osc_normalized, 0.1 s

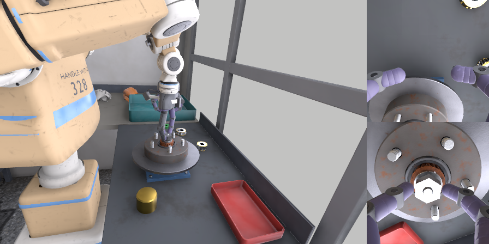R 340 3 139, 0 0 -100, 52 85 0, 33, tips 0 -25 146, 0 25 147. L 374 190 151, 0 0 -100, 100 2 0, 48, tips 0 33 131, 0 -32 131. Base. Camera 233 -570 427, 25 89 -38, 97 -24 8

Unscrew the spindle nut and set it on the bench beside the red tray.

[0.000, 0.000, 0.000, 0.000, 0.000, 0.000, 0.62, 0.000, 0.008, 0.000, 0.000, -0.008, 0.000, 0.000, 0.000, 0.000, 0.000, 0.000, 0.000, 0.23, 0.000, 0.000, 0.000, 0.000, 0.000, 0.000, 0.000, 0.000, 0.000]
